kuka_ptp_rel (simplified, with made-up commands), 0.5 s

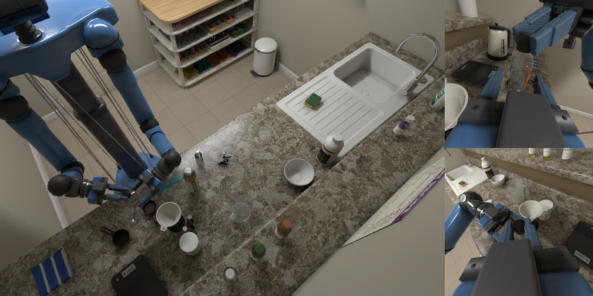R joints -2 19 124 44 -91 -28, 575 -45 310, 54 71 -44, 79 -61 0, 26. L joints -4 19 95 75 -82 -64, 574 -30 234, 16 -97 -18, -99 -17 0, 66. Torso joints 761. Base. Camera 1103 79 1215, -43 28 -86, 61 79 -4

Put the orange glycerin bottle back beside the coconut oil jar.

R: PTP_REL {A1 5.16, A2 3.08, A3 -8.77, A4 1.87, A5 2.75, A6 -5.02}
R: GRIP(20.3)
L: PTP_REL {A1 3.59, A2 -0.44, A3 1.55, A4 1.43, A5 -3.47, A6 0.33}
